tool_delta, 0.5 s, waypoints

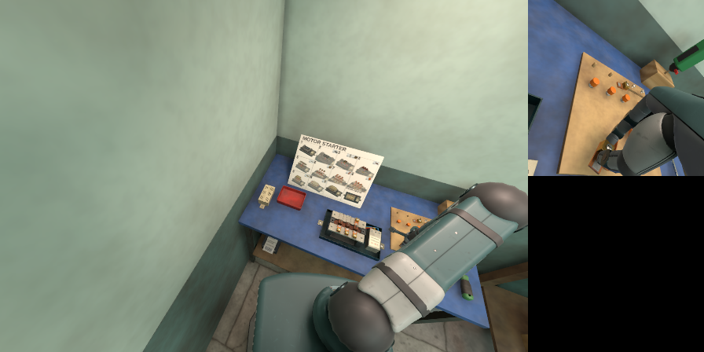R 644 888 327, 5 100 -7, 78 1 62, 3, tips 15 32 124, 16 57 126, 7 44 68. Base. Camera 956, 0 78 63, 100 0 0

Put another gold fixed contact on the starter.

R565482431499499485497t501509497i501490497m500500496 B500500500
